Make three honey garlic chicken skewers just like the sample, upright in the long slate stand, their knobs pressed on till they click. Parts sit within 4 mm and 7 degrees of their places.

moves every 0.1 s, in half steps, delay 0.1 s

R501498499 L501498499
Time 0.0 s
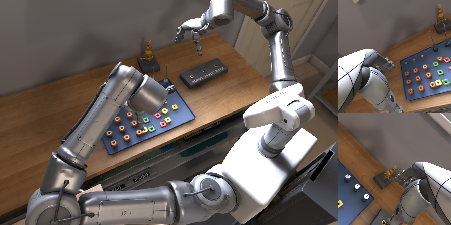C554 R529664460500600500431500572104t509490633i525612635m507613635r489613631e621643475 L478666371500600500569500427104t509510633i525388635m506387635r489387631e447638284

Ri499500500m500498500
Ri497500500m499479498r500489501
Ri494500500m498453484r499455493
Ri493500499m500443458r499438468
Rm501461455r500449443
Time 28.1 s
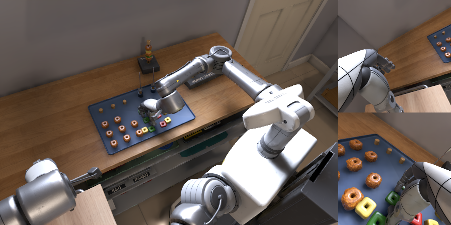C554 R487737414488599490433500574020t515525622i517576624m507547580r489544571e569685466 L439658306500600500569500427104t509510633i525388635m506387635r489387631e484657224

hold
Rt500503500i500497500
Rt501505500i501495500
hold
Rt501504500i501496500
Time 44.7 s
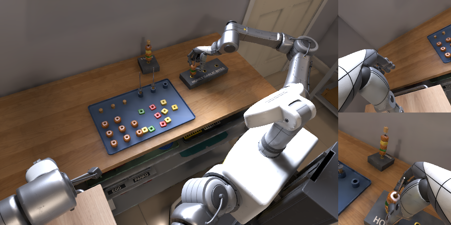C554 R544714482474594478436500577015t516529622i518572624m507548572r489545564e661671471 L439658306500600500569500427104t509510633i525388635m506387635r489387631e484657224

R501498499
hold
Rt499503499i500497499
Rt500501500i500499500
R501500499t500499500i500501500
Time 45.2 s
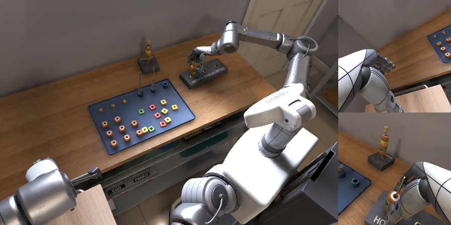C554 R544714482474594478436500577015t516529622i518572624m507548572r489545564e661671471 L439658306500600500569500428104t509510633i525388635m506387635r489387631e484657224

hold
R503502500t500499500i500501500
R503500500t500499500i500501500
R501494499t500497500i500503500
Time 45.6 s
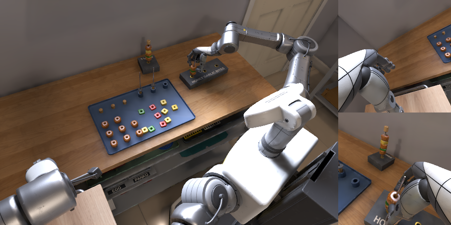C554 R544715482474594478436500577017t516527623i518574624m507548572r489545564e661671471 L439658306500600500569500427104t509510633i525388635m506387635r489387631e484657224

R501474499i500502500
R501452499m500499504r500499503
R501424499m500499506r500499505
R500408494i499500500m500500506r500499505
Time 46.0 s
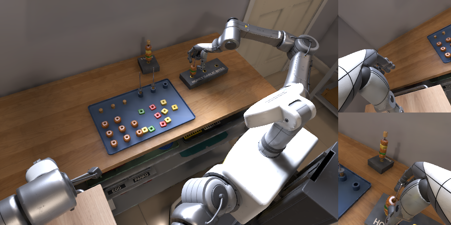C554 R544708482474594478436500577020t515525623i518576624m507547574r489544566e660669471 L439658306500600500569500427104t509510633i525388635m506387635r489387631e484657224

R489418470500502500500m500500504r500500504
R476448441500506500500t500501500
R466492420500510500500
R463530412500512500500
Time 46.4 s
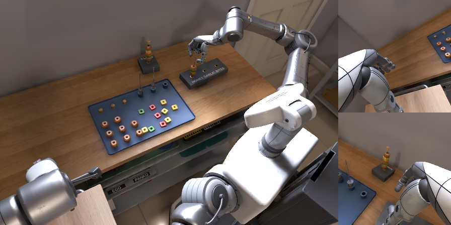C554 R540693473473594479439500579020t515525623i517576624m507547580r489544571e656664473 L439658306500600500569500428104t509510633i525388635m506387635r489387631e484657224

R463552412500512500500
R466560415500510500500
R467568419500510500500
R470570422500510500500
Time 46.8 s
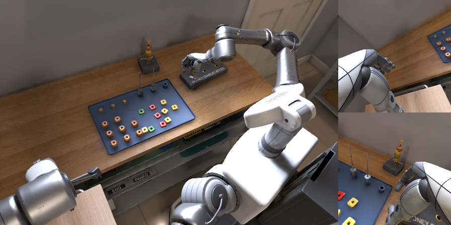C554 R532705455471594481446500584020t516525623i517576624m507547580r489544571e642669478 L439658306500600500569500428104t509510633i525388635m506387635r489387631e484657224

R471570426500510500500
R472568433500508500500
R479556447500506500500
R486544461500504500500
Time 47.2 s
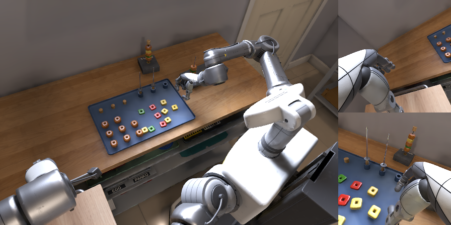C554 R525720440470594483451500587020t516525623i517576624m507547580r489544571e623679480 L438658306500600500569500428104t509510633i525388635m506387635r489387631e484657224

R493528474500502500500
R498514486500502500500
R500504494
hold
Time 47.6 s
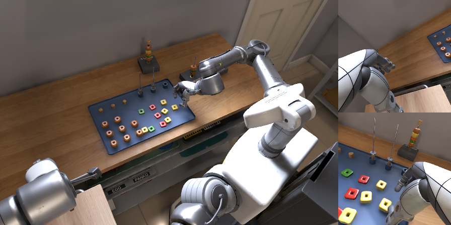C554 R524726435469594484453500588020t516525623i517576624m507547580r489544571e614685480 L439658306500600500569500427104t509510633i525388635m506387635r489387631e484657224

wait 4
R504500502
hold
hold
R503498500
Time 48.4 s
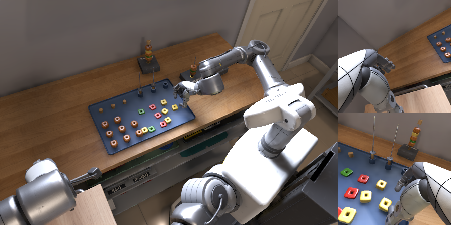C554 R524726435469594484453500588020t516525623i517576624m507547580r489544571e614685480 L438658306500600500569500427104t509510633i525388635m506387635r489387631e484657224

hold
R501500499
R496516496
R492534494
R490542492500502500500
R490538492
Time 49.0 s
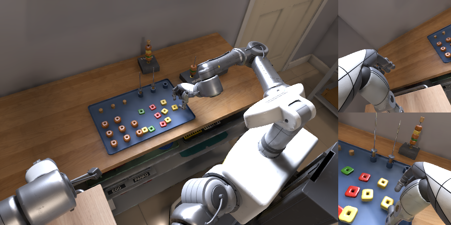C554 R523730434470594484453500588020t516525623i517576624m507547580r489544571e613688479 L438658306500600500569500428104t509510633i525388635m506387635r489387631e484657224

R493528493
R496514496500500500500
R500504500
R503500500
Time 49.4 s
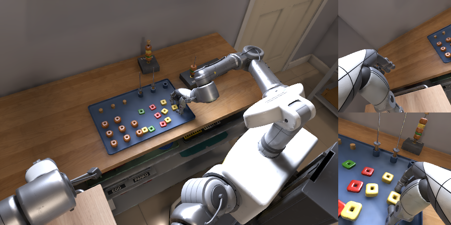C554 R521736433470594484454500589020t516525623i517576624m507547580r489544571e610692478 L438658306500600500569500427104t509510633i525388635m506387635r489387631e484657224

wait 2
Rt500502500i500498500
Rt501505500i501495500
Rt501505500i501495500
Rt501505500i501495500
